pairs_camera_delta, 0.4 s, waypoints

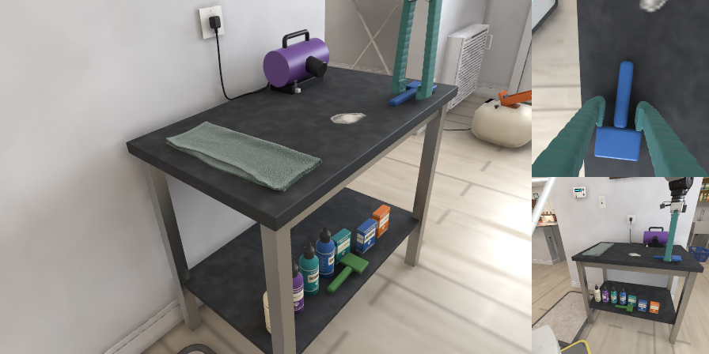R 441 -267 1141, 7 86 51, -62 -37 69, 55. Camera 1202, -7 -85 -51

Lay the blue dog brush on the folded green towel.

position x=+0 y=-1 z=+0 grip=-41
